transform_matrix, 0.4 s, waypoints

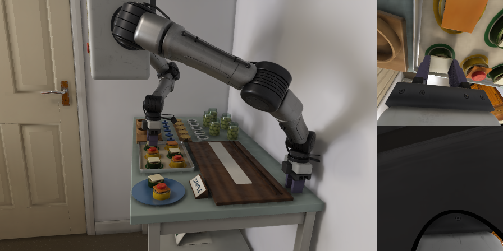R 567 -294 14, 0 0 -100, -11 -99 0, 29. L 140 162 42, -5 0 -100, 2 -100 0, 42. Base. Camera -38 -1059 495, 26 92 -29, 96 -26 4
right matrix: 0.994 -0.106 -0.001 0.567 -0.106 -0.994 -0.004 -0.294 -0.001 0.004 -1.000 0.014; gripper: 0.029
left matrix: 0.999 0.020 -0.050 0.140 0.020 -1.000 -0.003 0.162 -0.050 0.002 -0.999 0.042; gripper: 0.042
base: 0.000 0.000 0.000

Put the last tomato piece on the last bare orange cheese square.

right matrix: 0.994 -0.106 -0.001 0.567 -0.106 -0.994 -0.004 -0.294 0.000 0.004 -1.000 0.014; gripper: 0.025
left matrix: 0.999 0.020 -0.050 0.140 0.020 -1.000 -0.003 0.162 -0.050 0.002 -0.999 0.041; gripper: 0.052
